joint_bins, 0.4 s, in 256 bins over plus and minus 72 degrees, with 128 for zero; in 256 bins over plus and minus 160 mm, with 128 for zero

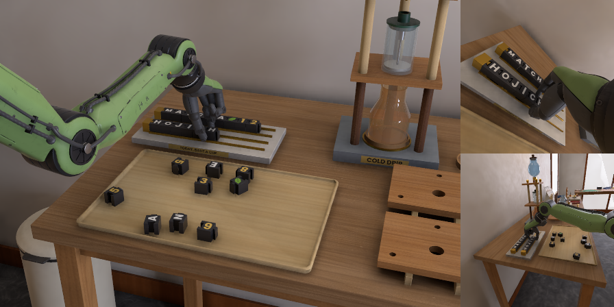R joints 37 2 68 -66 -16, 685 -187 37, 4 -19 -98, 98 20 0, 18, tips 15 24 124, 15 70 125, 7 45 72, -10 40 66. Torso joints 682. Base. Camera -245 -778 596, 76 44 -49, 50 -87 0

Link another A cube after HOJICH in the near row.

114 130 164 108 122 63 128 125 128 128 131 128 128 127 128 128 128 128 128 128 128 128
